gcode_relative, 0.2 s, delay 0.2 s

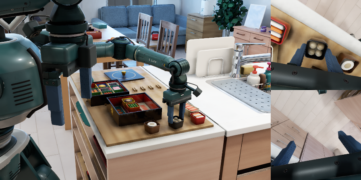R 392 -273 359, 0 0 -100, 0 100 0, 110. L 519 332 52, 0 0 -100, -62 -79 0, 48. Base. Camera 633 -742 590, -23 90 -37, 97 25 0

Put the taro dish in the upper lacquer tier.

T2 G91 G1 X-29.3 Y3.3 Z26.3 A0.2 B0.0 C-3.3 S34.5
